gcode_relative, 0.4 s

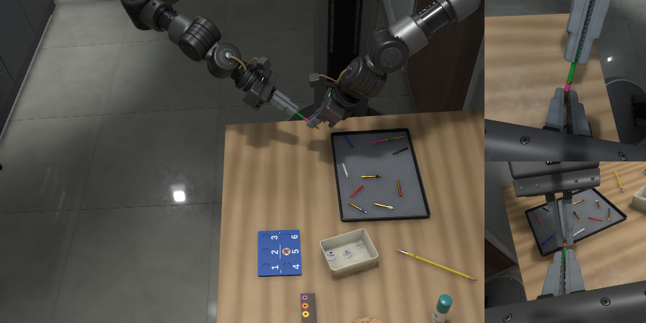R 534 -87 147, 14 81 -57, 99 -11 9, 4. L 544 -33 121, -10 -57 -82, -98 17 0, 6. Camera 1509 87 1106, -62 -21 -75, -20 97 -10

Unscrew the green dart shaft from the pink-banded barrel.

T1 G91 G1 X-0.2 Y-0.3 Z0.0 A-18.3 B-35.0 C34.1 S0.5
T2 G91 G1 X0.0 Y0.0 Z0.0 A0.0 B0.0 C0.0 S0.0
